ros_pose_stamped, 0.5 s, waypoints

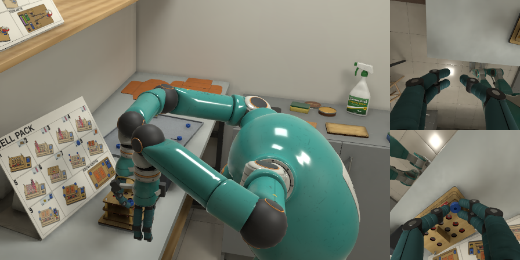R 440 160 100, 1 0 -100, 75 66 1, 14, tips 0 -18 143, 12 15 146, -12 11 145. L 361 392 171, 0 0 -100, -8 -100 0, 17, tips 0 18 145, 12 -17 146, -12 -17 147. Base. Camera 229 1321 858, 3 -91 -41, -100 -6 6
right_pose: {position: {x: 0.4405, y: 0.1599, z: 0.1000}, orientation: {x: 0.412, y: 0.911, z: 0.003, w: 0.004}}
right_gripper: {position: 0.0137}
right_thumb: {thumb_x: 0.0000, thumb_y: -0.0176, thumb_z: 0.1435}
right_index: {index_x: 0.0115, index_y: 0.0149, index_z: 0.1458}
right_middle: {middle_x: -0.0115, middle_y: 0.0114, middle_z: 0.1445}
left_pose: {position: {x: 0.3607, y: 0.3924, z: 0.1705}, orientation: {x: 0.999, y: -0.041, z: 0.001, w: 0.002}}
left_gripper: {position: 0.0174}
left_thumb: {thumb_x: 0.0000, thumb_y: 0.0175, thumb_z: 0.1450}
left_index: {index_x: 0.0115, index_y: -0.0171, index_z: 0.1462}
left_middle: {middle_x: -0.0115, middle_y: -0.0168, middle_z: 0.1466}
base: {forward: 0.0000, left: 0.0000, turn_left: 0.000}

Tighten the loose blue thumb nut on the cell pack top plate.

right_pose: {position: {x: 0.4405, y: 0.1599, z: 0.1000}, orientation: {x: 0.405, y: 0.914, z: 0.004, w: 0.003}}
right_thumb: {thumb_x: 0.0000, thumb_y: -0.0159, thumb_z: 0.1454}
right_index: {index_x: 0.0115, index_y: 0.0119, index_z: 0.1468}
right_middle: {middle_x: -0.0115, middle_y: 0.0155, middle_z: 0.1468}
left_pose: {position: {x: 0.3614, y: 0.3922, z: 0.1714}, orientation: {x: 0.999, y: -0.041, z: 0.001, w: 0.002}}
left_gripper: {position: 0.0168}
left_thumb: {thumb_x: 0.0000, thumb_y: 0.0176, thumb_z: 0.1450}
left_index: {index_x: 0.0115, index_y: -0.0167, index_z: 0.1464}
left_middle: {middle_x: -0.0115, middle_y: -0.0161, middle_z: 0.1466}
base: {forward: -0.0001, left: -0.0003, turn_left: 0.000}
